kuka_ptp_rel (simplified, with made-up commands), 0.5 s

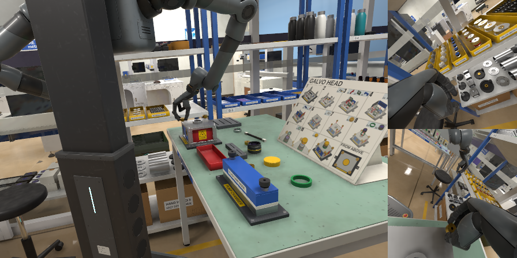R joints 68 58 -120 99 -25 14 75, 398 -99 107, 0 0 -100, 0 100 0, 18, tips 16 29 123, 25 64 124, 6 63 123, -13 42 57. L joints -39 49 -24 120 -19 -59 96, 301 374 88, 0 -1 -100, -71 -70 1, 12, tips 16 -32 123, 25 -61 124, 6 -61 125, -13 -40 67. Torso joints 861. Base. Camera -687 -523 377, 91 31 -28, 30 -95 -8

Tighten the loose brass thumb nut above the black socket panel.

R: PTP_REL {A1 -13.44, A2 0.46, A3 7.22, A4 16.58, A5 13.44, A6 -55.30, A7 24.79}
R: GRIP(2.3)
R: SET_thumb({thumb_x 1.7, thumb_y 14.9, thumb_z -5.0})
R: SET_index({index_x -1.0, index_y -6.0, index_z -1.8})
R: SET_middle({middle_x 0.0, middle_y -6.8, middle_z -1.9})
R: SET_ring({ring_x -0.1, ring_y -0.1, ring_z 1.4})
L: PTP_REL {A1 0.14, A2 0.01, A3 -0.02, A4 -0.03, A5 0.14, A6 -0.09, A7 -0.08}
